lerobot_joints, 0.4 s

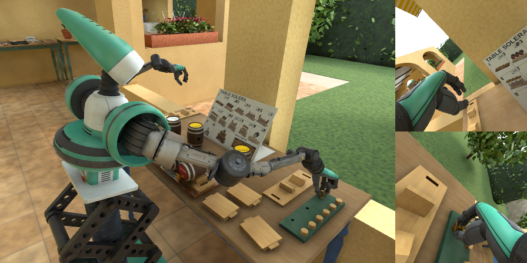R joints 68 42 -42 41 40 -52 3, 682 -533 39, -5 -23 -97, 98 -21 0, 7, tips 15 33 125, 24 55 126, 6 56 126, -10 40 66, -21 39 60. L joints 68 65 -37 112 41 -72 39, 612 326 319, 42 13 -90, -90 -5 -43, 16, tips 16 -31 125, 23 -62 125, 6 -62 125, -10 -40 66, -21 -39 60. Torso joints 206. Base. Camera -237 -843 712, 57 69 -44, 78 -63 2
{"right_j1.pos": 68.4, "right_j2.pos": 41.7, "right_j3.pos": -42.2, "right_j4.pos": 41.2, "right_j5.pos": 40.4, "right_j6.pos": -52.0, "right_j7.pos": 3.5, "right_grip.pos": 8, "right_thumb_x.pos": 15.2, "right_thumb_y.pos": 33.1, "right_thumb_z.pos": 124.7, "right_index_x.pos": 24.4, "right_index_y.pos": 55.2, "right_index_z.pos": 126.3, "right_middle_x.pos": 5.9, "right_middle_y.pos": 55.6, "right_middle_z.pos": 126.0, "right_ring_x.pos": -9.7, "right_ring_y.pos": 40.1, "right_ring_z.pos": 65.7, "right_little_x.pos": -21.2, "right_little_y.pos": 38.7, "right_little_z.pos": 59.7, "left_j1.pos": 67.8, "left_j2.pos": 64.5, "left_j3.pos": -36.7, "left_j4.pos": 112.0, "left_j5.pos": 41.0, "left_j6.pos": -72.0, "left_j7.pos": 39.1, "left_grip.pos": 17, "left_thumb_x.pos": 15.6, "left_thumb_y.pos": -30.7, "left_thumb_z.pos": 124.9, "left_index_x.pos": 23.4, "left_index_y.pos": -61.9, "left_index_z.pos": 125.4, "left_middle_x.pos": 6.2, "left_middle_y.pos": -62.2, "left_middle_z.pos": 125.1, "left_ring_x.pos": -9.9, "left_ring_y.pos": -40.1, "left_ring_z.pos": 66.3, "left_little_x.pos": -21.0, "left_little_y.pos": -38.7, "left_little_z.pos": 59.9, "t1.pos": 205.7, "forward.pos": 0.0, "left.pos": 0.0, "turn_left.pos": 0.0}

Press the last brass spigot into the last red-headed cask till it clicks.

{"right_j1.pos": 68.4, "right_j2.pos": 41.7, "right_j3.pos": -42.2, "right_j4.pos": 41.2, "right_j5.pos": 40.5, "right_j6.pos": -52.0, "right_j7.pos": 3.5, "right_grip.pos": 0, "right_thumb_x.pos": 15.7, "right_thumb_y.pos": 43.3, "right_thumb_z.pos": 121.3, "right_index_x.pos": 23.0, "right_index_y.pos": 50.4, "right_index_z.pos": 123.6, "right_middle_x.pos": 5.9, "right_middle_y.pos": 51.8, "right_middle_z.pos": 123.3, "right_ring_x.pos": -9.7, "right_ring_y.pos": 40.1, "right_ring_z.pos": 62.7, "right_little_x.pos": -20.2, "right_little_y.pos": 38.7, "right_little_z.pos": 56.7, "left_j1.pos": 67.8, "left_j2.pos": 64.5, "left_j3.pos": -36.7, "left_j4.pos": 112.1, "left_j5.pos": 41.0, "left_j6.pos": -72.0, "left_j7.pos": 39.1, "left_grip.pos": 17, "left_thumb_x.pos": 15.5, "left_thumb_y.pos": -30.7, "left_thumb_z.pos": 124.9, "left_index_x.pos": 23.4, "left_index_y.pos": -61.9, "left_index_z.pos": 125.4, "left_middle_x.pos": 6.0, "left_middle_y.pos": -62.1, "left_middle_z.pos": 125.1, "left_ring_x.pos": -9.9, "left_ring_y.pos": -40.2, "left_ring_z.pos": 66.3, "left_little_x.pos": -20.7, "left_little_y.pos": -38.6, "left_little_z.pos": 60.0, "t1.pos": 205.6, "forward.pos": 0.1, "left.pos": 0.0, "turn_left.pos": 0.0}
